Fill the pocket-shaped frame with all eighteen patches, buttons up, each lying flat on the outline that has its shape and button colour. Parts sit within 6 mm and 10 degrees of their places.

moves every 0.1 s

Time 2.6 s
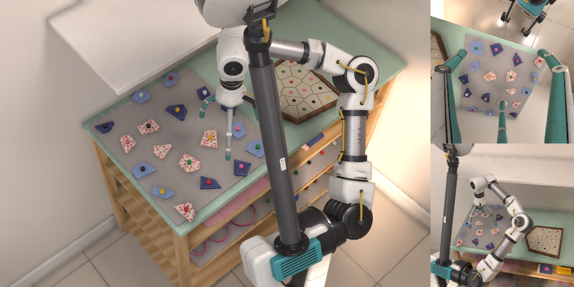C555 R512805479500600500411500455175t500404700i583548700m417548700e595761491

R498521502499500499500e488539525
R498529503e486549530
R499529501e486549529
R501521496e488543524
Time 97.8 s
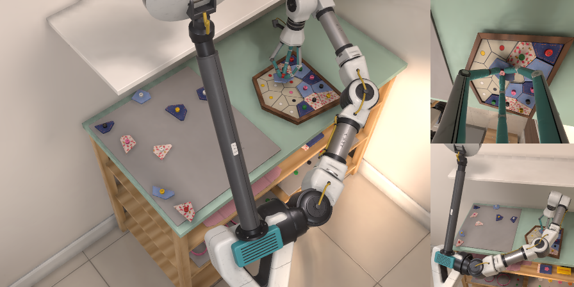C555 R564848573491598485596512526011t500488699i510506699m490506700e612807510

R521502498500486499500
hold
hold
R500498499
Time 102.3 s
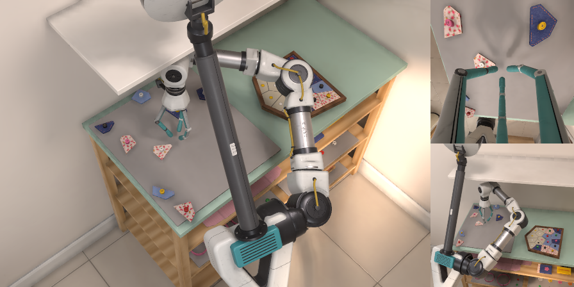C555 R467847504497600493598505522024t500481699i516509700m484509700e560790514

R456506468
R469506477
R482504487500501500500
R492502493
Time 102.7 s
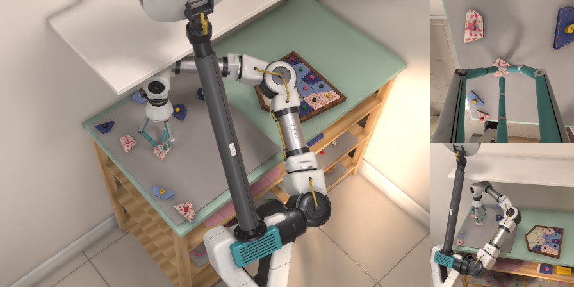C555 R457849497497600494598504520024t500481699i516509700m484509700e548790512

hold
hold
R500499499
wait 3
R500499500
hold
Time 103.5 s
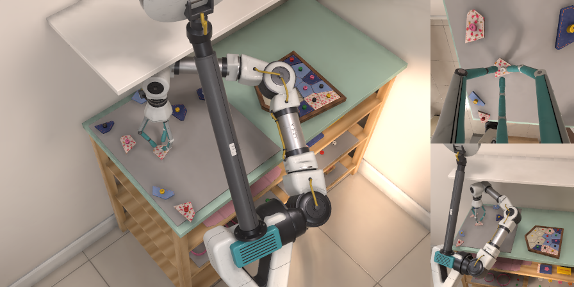C555 R457850497497600494598504520024t500481699i516509700m484509700e547790512

hold
R499507499
R499514498
R499517498e499508504
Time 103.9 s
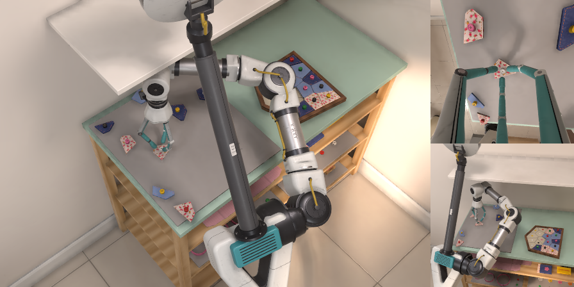C555 R457852497497600494598504520024t500481699i516509700m484509700e547791512

R500514498t500502501i497498500m503499500
R500508498t500504501i495497500m505497500
Rt500505500i495497500m505497500
Rt500506500i495497500m505497500
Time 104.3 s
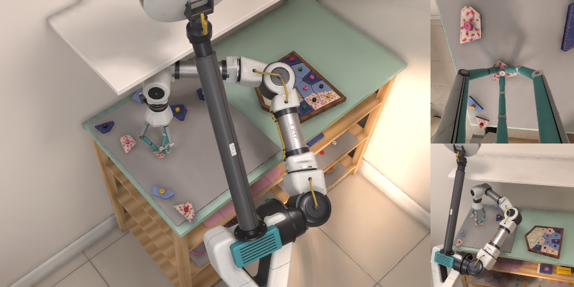C555 R457855497497600494598504520015t500486700i511506700m488507700e547792513

Rt500506500i495497500m501500500
Rt500506500i499500500
Rt500504498i495497498m507496497
Rt500507496i490494496m513493495
R500501499
Rm511494496
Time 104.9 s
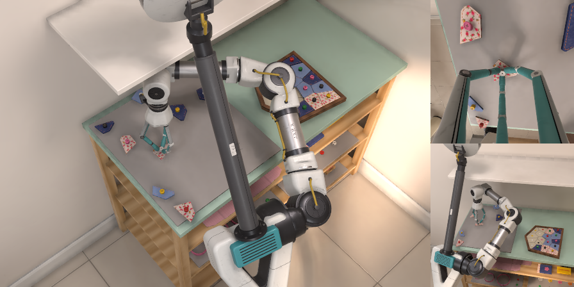C555 R457855497497600494598504520011t500489699i510506699m489506700e547792513

Ri491495497
R500497499
R500491499
R504484500500502500500
R511478502500505500500
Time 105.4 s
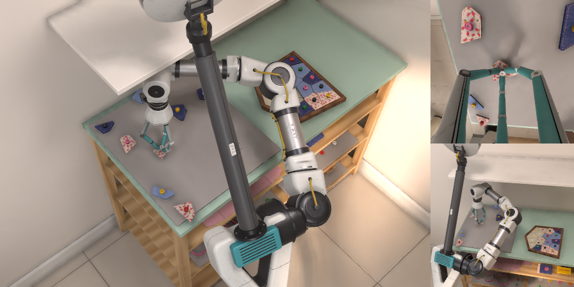C555 R457853497497600494598504519011t500489699i510506699m489506700e547791512

R523477507500510500500
R537481513500515500500
R550487519500521500500e554496506
R562493523500525500500e565500506
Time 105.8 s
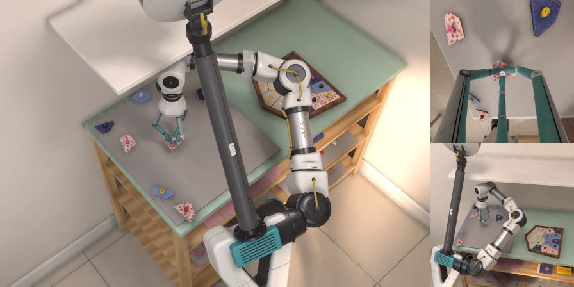C555 R469847502495600495600505501011t500489699i510506699m489506700e558789513

R569496526500528500500e573502503
R573498527500530499500
R573499527500531499500
R573499527500531499500e569520497
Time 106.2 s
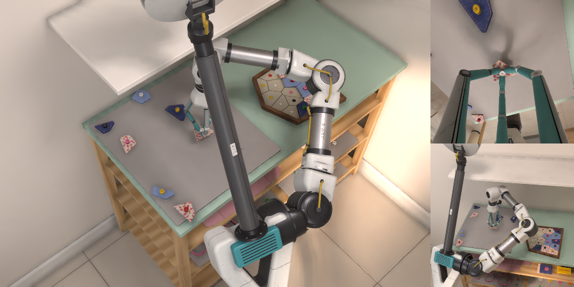C555 R493847511494600496595505468011t500489699i510506699m489506700e583789513

R573499527500531499500t500506498i490496496m511495496e569526495
R573498527500531499500e567525490
R573499527500531499500
R573498527500530499500
